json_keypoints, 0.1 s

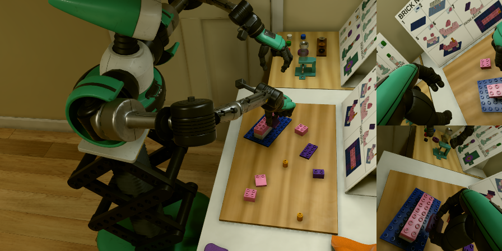R 472 97 851, -15 9 -98, 41 91 2, 14, tips 15 28 124, 15 69 125, 7 45 63, -10 43 56, -22 42 51. L 462 265 941, 1 -1 -100, -100 0 -1, 44, tips 15 -17 124, 24 -76 125, 7 -77 125, -10 -40 66, -21 -40 59. Base. Camera 578 -957 1743, -27 72 -64, 96 24 -14
{"right": {"points": [490.6, 86.4, 968.7, 465.3, 81.8, 850.3, 479.3, 112.8, 850.9], "thumb": [15.0, 27.9, 123.9], "index": [15.5, 68.7, 125.2], "middle": [6.5, 45.2, 62.7], "ring": [-10.1, 43.0, 56.0], "little": [-21.8, 41.6, 51.3]}, "left": {"points": [460.7, 265.3, 1060.8, 429.7, 264.7, 940.4, 494.2, 264.7, 941.1], "thumb": [14.9, -17.0, 124.4], "index": [23.9, -76.2, 125.0], "middle": [6.7, -76.7, 125.3], "ring": [-9.6, -40.2, 65.9], "little": [-21.0, -39.5, 59.1]}, "base": [0.0, 0.0, 0.000]}

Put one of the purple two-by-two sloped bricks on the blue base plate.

{"right": {"points": [490.1, 86.0, 965.9, 467.6, 87.5, 847.6, 476.1, 106.3, 848.0], "thumb": [16.4, 45.9, 118.2], "index": [17.5, 50.2, 119.4], "middle": [6.6, 44.4, 63.3], "ring": [-10.4, 42.4, 56.1], "little": [-21.1, 40.7, 52.1]}, "left": {"points": [461.1, 264.9, 1060.4, 430.2, 264.3, 940.1, 494.4, 264.3, 940.7], "thumb": [15.0, -16.7, 124.4], "index": [23.8, -75.9, 125.0], "middle": [6.7, -77.1, 125.3], "ring": [-9.6, -40.1, 65.9], "little": [-20.8, -39.5, 59.1]}}
